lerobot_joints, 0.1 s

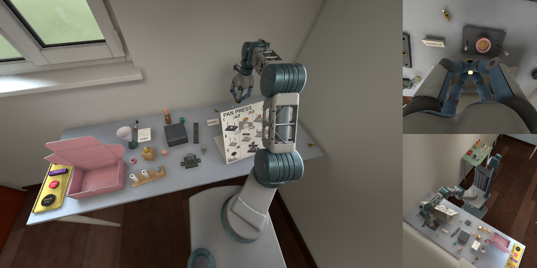R joints 42 -40 36 70 -1 74 119, 652 -126 989, 0 0 -100, -51 -86 0, 6, tips 0 -11 157, 13 0 157, 0 14 158, -13 0 157. Torso joints 593. Base. Head -6 54. Camera 13 156 1555, 58 -6 -81, -10 -100 0
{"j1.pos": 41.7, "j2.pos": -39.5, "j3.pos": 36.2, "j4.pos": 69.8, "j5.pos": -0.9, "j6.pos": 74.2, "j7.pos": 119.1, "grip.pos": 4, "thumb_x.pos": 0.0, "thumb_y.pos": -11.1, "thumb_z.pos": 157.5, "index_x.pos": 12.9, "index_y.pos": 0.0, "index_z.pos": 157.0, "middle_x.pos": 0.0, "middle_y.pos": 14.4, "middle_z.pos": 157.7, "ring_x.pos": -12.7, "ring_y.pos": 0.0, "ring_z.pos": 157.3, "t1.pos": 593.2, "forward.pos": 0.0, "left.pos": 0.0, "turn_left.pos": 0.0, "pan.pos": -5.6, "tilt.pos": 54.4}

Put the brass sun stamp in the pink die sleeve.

{"j1.pos": 42.8, "j2.pos": -38.0, "j3.pos": 43.6, "j4.pos": 66.4, "j5.pos": -0.7, "j6.pos": 69.8, "j7.pos": 120.7, "grip.pos": 0, "thumb_x.pos": 0.0, "thumb_y.pos": -1.3, "thumb_z.pos": 152.5, "index_x.pos": -1.0, "index_y.pos": 0.0, "index_z.pos": 149.1, "middle_x.pos": 0.0, "middle_y.pos": -2.5, "middle_z.pos": 148.7, "ring_x.pos": 2.1, "ring_y.pos": 0.0, "ring_z.pos": 149.4, "t1.pos": 593.4, "forward.pos": -0.2, "left.pos": 0.0, "turn_left.pos": 0.0, "pan.pos": -5.6, "tilt.pos": 54.4}
